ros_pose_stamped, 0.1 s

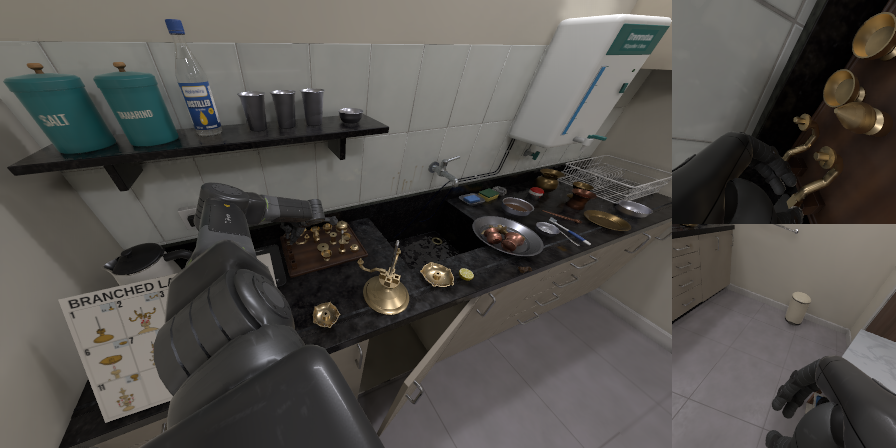R 96 -732 222, 9 32 -94, 96 -27 0, 19, tips 15 30 124, 23 64 125, 7 64 125, -10 40 66, -22 39 59. L 248 738 63, -44 9 -89, -21 -98 0, 20, tips 15 -29 124, 24 -64 125, 6 -64 126, -10 -40 66, -21 -39 59. Base. Head 57 38. Camera 35 73 667, 43 66 -62, 84 -54 0
right_pose: {position: {x: 0.0963, y: -0.7315, z: 0.2217}, orientation: {x: -0.787, y: -0.594, z: -0.135, w: 0.101}}
right_gripper: {position: 0.0193}
right_thumb: {thumb_x: 0.0151, thumb_y: 0.0298, thumb_z: 0.1238}
right_index: {index_x: 0.0232, index_y: 0.0641, index_z: 0.1252}
right_middle: {middle_x: 0.0065, middle_y: 0.0641, middle_z: 0.1255}
right_ring: {ring_x: -0.0101, ring_y: 0.0403, ring_z: 0.0658}
right_little: {little_x: -0.0218, little_y: 0.0394, little_z: 0.0594}
left_pose: {position: {x: 0.2481, y: 0.7384, z: 0.0635}, orientation: {x: -0.967, y: 0.106, z: 0.232, w: 0.023}}
left_gripper: {position: 0.0196}
left_thumb: {thumb_x: 0.0154, thumb_y: -0.0294, thumb_z: 0.1243}
left_index: {index_x: 0.0236, index_y: -0.0639, index_z: 0.1252}
left_middle: {middle_x: 0.0060, middle_y: -0.0640, middle_z: 0.1255}
left_ring: {ring_x: -0.0096, ring_y: -0.0401, ring_z: 0.0663}
left_little: {little_x: -0.0208, little_y: -0.0393, little_z: 0.0595}
base: {forward: 0.0000, left: 0.0000, turn_left: 0.000}
head: {pan: 0.998, tilt: 0.663}

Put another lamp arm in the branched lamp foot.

right_pose: {position: {x: 0.0962, y: -0.7317, z: 0.2216}, orientation: {x: -0.787, y: -0.594, z: -0.135, w: 0.101}}
right_thumb: {thumb_x: 0.0152, thumb_y: 0.0298, thumb_z: 0.1238}
right_index: {index_x: 0.0232, index_y: 0.0633, index_z: 0.1253}
right_middle: {middle_x: 0.0063, middle_y: 0.0640, middle_z: 0.1247}
right_ring: {ring_x: -0.0102, ring_y: 0.0403, ring_z: 0.0654}
right_little: {little_x: -0.0216, little_y: 0.0387, little_z: 0.0587}
left_pose: {position: {x: 0.2481, y: 0.7380, z: 0.0512}, orientation: {x: -0.966, y: 0.108, z: 0.233, w: 0.029}}
left_gripper: {position: 0.0194}
left_thumb: {thumb_x: 0.0152, thumb_y: -0.0293, thumb_z: 0.1243}
left_index: {index_x: 0.0240, index_y: -0.0637, index_z: 0.1256}
left_middle: {middle_x: 0.0060, middle_y: -0.0639, middle_z: 0.1257}
left_ring: {ring_x: -0.0097, ring_y: -0.0409, ring_z: 0.0659}
left_little: {little_x: -0.0206, little_y: -0.0393, little_z: 0.0595}
